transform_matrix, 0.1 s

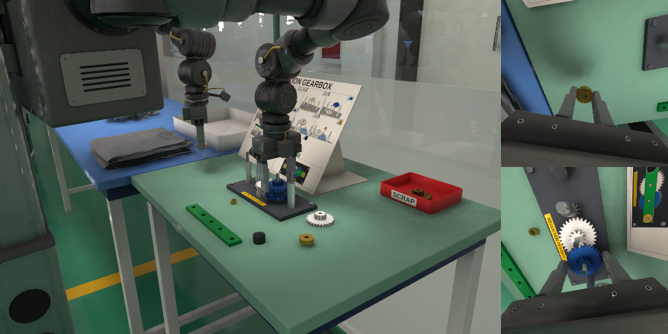R 443 -86 856, 0 0 -100, 99 -11 0, 65. L 421 234 893, 0 0 -100, -49 -87 0, 28. Base. Camera -143 -775 1220, 56 76 -33, 80 -60 -5
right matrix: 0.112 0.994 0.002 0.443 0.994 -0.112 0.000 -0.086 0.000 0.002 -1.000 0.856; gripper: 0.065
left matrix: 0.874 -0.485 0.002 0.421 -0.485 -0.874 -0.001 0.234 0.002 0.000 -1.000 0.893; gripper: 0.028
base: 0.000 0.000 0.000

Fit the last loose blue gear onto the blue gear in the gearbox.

right matrix: 0.112 0.994 0.002 0.443 0.994 -0.112 0.000 -0.086 0.000 0.002 -1.000 0.855; gripper: 0.078
left matrix: 0.874 -0.485 0.002 0.422 -0.485 -0.874 -0.001 0.234 0.002 0.000 -1.000 0.894; gripper: 0.000
